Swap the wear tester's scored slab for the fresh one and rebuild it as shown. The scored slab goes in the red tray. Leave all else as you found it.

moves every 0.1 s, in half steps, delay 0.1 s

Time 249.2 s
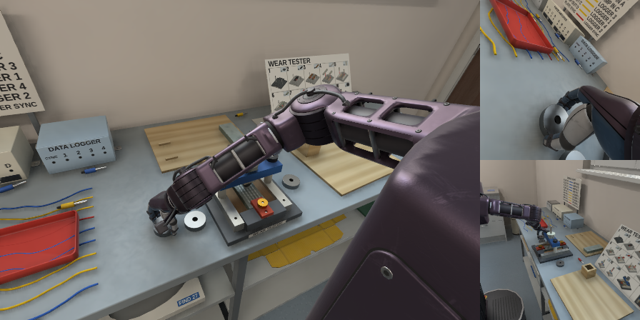C538 R464623340500600500420500560047t513508605i520568605m505567605r491534548l482534544e539546345

R500498498t500497500i500504500m500504500
R500496498t500492500i500511500m500512500r500500502l500500501
R500492498t500490500i500513500m500515500r500498503l500500503
R500482498t500494500i500508500m500509500r500499505l500499502
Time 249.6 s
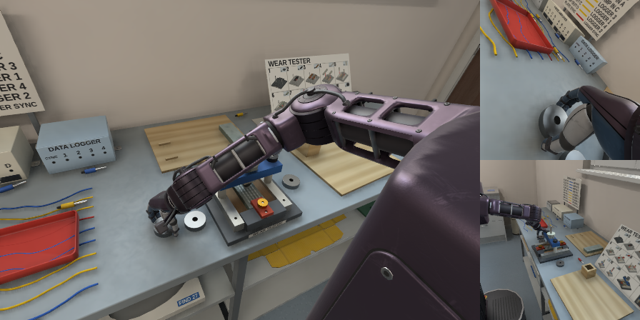C538 R464623340500600500420500560062t513501605i520576606m505575605r491534549l482534544e539546345

R504466500r500500503l500499504
R523444511502508500500t500501500r500500502
R543426524502516500500r500500502l501500503e544446530
R566416534502518500500e562436535
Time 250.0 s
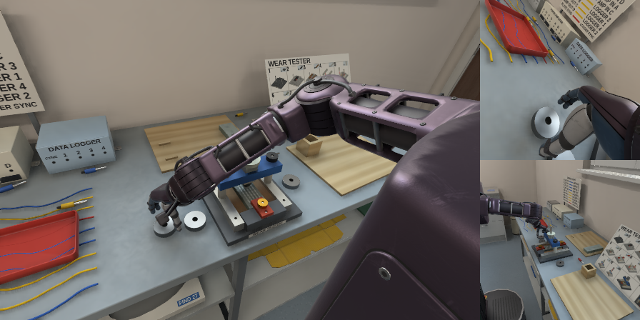C538 R466615341500600501422499562071t513498605i520581605m505581605r492533553l482532548e541543347

R578416542500516500500r500500502e576432534
R585420546500516500500e588438529
R587420547500518500500e593440523
R587422545502518500500r500501501
